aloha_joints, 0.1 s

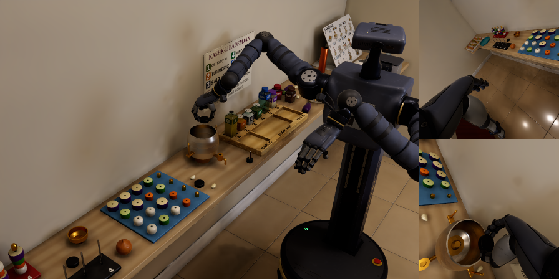R joints 58 118 -70 124 -122 69 -104, 303 -601 202, -10 -7 -99, 52 -85 1, 35, tips 15 21 124, 24 70 125, 6 72 125, -10 43 56, -22 42 51. L joints 86 18 -54 99 60 -102 45, 545 15 367, 0 0 -100, -93 37 0, 96, tips 15 12 123, 21 -106 124, 4 -106 125, -13 -107 122, -28 -104 102. Torso joints 674. Base. Camera 1696 453 1192, -68 -50 -53, -60 80 1
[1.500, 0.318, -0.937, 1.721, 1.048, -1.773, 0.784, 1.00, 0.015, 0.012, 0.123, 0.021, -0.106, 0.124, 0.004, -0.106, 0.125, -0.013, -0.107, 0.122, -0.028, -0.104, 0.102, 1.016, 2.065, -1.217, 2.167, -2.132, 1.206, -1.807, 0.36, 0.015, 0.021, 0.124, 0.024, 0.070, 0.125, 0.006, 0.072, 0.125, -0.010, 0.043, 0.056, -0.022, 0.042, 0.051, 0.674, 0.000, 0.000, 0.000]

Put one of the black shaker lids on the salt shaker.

[1.499, 0.318, -0.938, 1.718, 1.048, -1.772, 0.783, 1.00, 0.015, 0.012, 0.123, 0.021, -0.106, 0.124, 0.004, -0.106, 0.125, -0.013, -0.107, 0.122, -0.028, -0.104, 0.102, 1.015, 2.063, -1.216, 2.165, -2.132, 1.207, -1.807, 0.21, 0.016, 0.038, 0.120, 0.023, 0.062, 0.123, 0.006, 0.063, 0.122, -0.010, 0.043, 0.056, -0.021, 0.042, 0.051, 0.674, -0.063, 0.000, -0.001]
